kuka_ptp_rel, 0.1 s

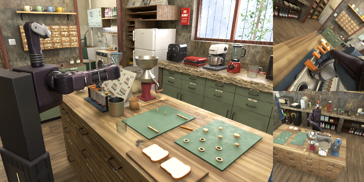R joints 91 19 -97 72 106 -48 -22, 575 51 1057, 0 1 -100, 36 93 1, 10, tips 14 27 104, 20 50 105, 5 49 105, -9 36 47, -18 35 43. Torso joints 754. Base. Camera -548 -911 1537, 83 46 -33, 48 -88 -1

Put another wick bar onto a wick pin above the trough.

GRIP(0.0)
